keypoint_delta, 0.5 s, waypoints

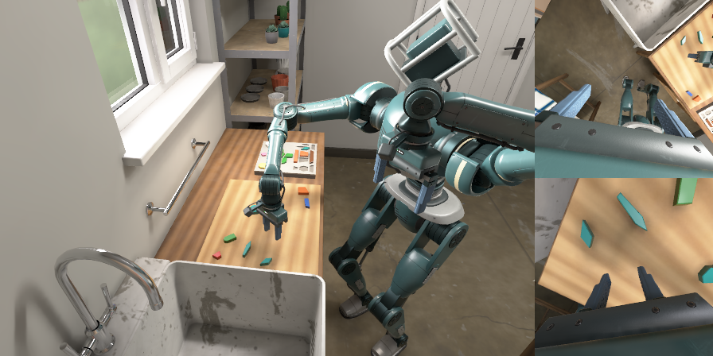R -4 817 816, 1 100 0, -65 0 76, 48. L 271 436 551, 0 100 0, -44 0 90, 110. Base. Camera 887, -2 58 81, 100 3 0

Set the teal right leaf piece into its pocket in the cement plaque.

R474511411506499506493499493 L500500500500500500500500500
